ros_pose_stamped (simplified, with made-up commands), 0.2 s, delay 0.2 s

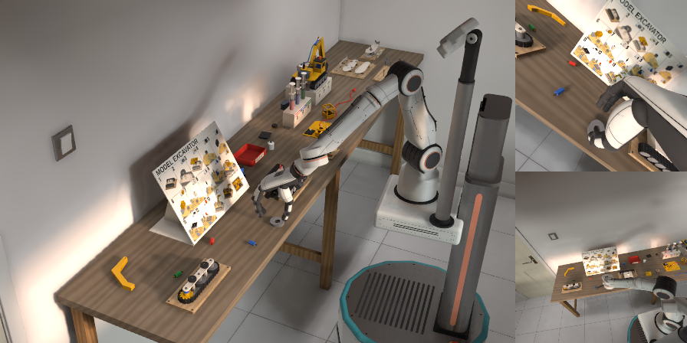R 511 391 56, 1 1 -100, 100 1 1, 64, tips 21 24 177, 33 109 178, 9 109 178, -14 57 94, -30 56 85. Base. Camera -154 2231 1447, 31 -79 -53, -93 -37 0
pose: {position: {x: 0.5106, y: 0.3912, z: 0.0559}, orientation: {x: -0.702, y: -0.712, z: -0.005, w: 0.001}}
gripper: {position: 0.0640}
thumb: {thumb_x: 0.0211, thumb_y: 0.0237, thumb_z: 0.1768}
index: {index_x: 0.0333, index_y: 0.1090, index_z: 0.1779}
middle: {middle_x: 0.0086, middle_y: 0.1090, middle_z: 0.1779}
ring: {ring_x: -0.0139, ring_y: 0.0571, ring_z: 0.0940}
little: {little_x: -0.0305, little_y: 0.0557, little_z: 0.0848}
base: {forward: 0.0000, left: 0.0000, turn_left: 0.000}

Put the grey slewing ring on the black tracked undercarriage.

pose: {position: {x: 0.5011, y: 0.3668, z: 0.0457}, orientation: {x: -0.703, y: -0.711, z: -0.002, w: 0.001}}
gripper: {position: 0.0636}
thumb: {thumb_x: 0.0217, thumb_y: 0.0242, thumb_z: 0.1766}
index: {index_x: 0.0332, index_y: 0.1091, index_z: 0.1779}
middle: {middle_x: 0.0086, middle_y: 0.1092, middle_z: 0.1780}
ring: {ring_x: -0.0137, ring_y: 0.0570, ring_z: 0.0940}
little: {little_x: -0.0302, little_y: 0.0558, little_z: 0.0848}
